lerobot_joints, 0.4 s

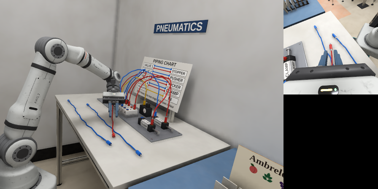R joints 14 15 102 -33 94 -42, 405 -213 910, -56 -43 -71, -58 81 -3, 20. Torso joints 253. Base. Camera -343 -658 1240, 90 37 -24, 40 -91 11
{"j1.pos": 14.1, "j2.pos": 14.7, "j3.pos": 102.0, "j4.pos": -33.5, "j5.pos": 94.4, "j6.pos": -42.1, "grip.pos": 19, "t1.pos": 252.7, "forward.pos": 0.0, "left.pos": 0.0, "turn_left.pos": 0.0}

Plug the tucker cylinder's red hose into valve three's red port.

{"j1.pos": 14.1, "j2.pos": 17.0, "j3.pos": 105.1, "j4.pos": -35.2, "j5.pos": 91.7, "j6.pos": -42.3, "grip.pos": 19, "t1.pos": 252.7, "forward.pos": -0.2, "left.pos": 0.0, "turn_left.pos": 0.0}
